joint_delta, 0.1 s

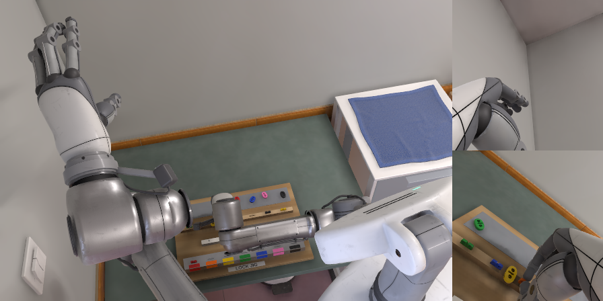R joints 31 17 -54 93 -3 -97 89, 618 -97 30, 0 0 -100, 85 -53 0, 0, tips 18 42 122, 19 61 125, 7 47 80, -11 43 71. L joints 83 10 15 137 17 -102 37, 504 147 852, 77 -62 -17, -35 -19 -92, 104, tips 9 10 133, 25 -112 135, 6 -113 135, -11 -113 131. Torso joints 810. Base. Camera -7 313 1235, 52 -39 -76, -66 -75 -8

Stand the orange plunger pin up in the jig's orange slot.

R500501500501501499499500t500501499i500497498m500501500r500499500 B500500500
